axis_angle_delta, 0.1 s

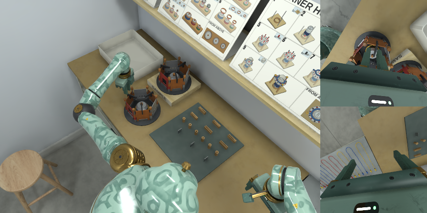R 402 -89 323, 0 0 -100, 0 100 0, 110. L 231 691 159, 0 1 -100, 76 65 1, 18. Base. Camera 21 -150 1169, 25 53 -81, 90 -45 -1

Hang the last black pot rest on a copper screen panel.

right position: 0.0 0.0 0.0
left position: -4.0 0.6 1.3; rotation: -0.29 0.95 -0.13 0.2; gripper: 4.6
base: 0.0 0.0 0.0
